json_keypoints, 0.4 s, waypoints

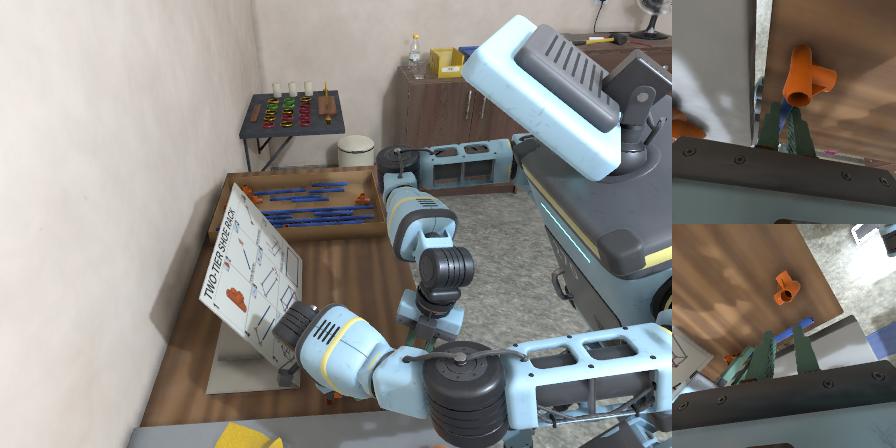R 398 22 96, 17 1 -99, -91 39 -15, 22. L 515 55 31, -49 -1 -87, 3 -100 0, 11. Base. Camera 548 580 770, -1 -83 -55, -100 3 -3
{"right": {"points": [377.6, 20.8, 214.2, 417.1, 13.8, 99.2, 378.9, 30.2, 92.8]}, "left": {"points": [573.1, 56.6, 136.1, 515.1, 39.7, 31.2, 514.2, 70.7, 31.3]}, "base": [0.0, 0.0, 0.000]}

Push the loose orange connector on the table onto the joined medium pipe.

{"right": {"points": [375.8, 12.7, 214.7, 401.4, -3.7, 96.8, 377.6, 30.9, 94.3]}, "left": {"points": [573.0, 56.7, 135.9, 514.8, 45.1, 31.1, 514.2, 65.4, 31.2]}, "base": [0.1, -0.1, 0.000]}
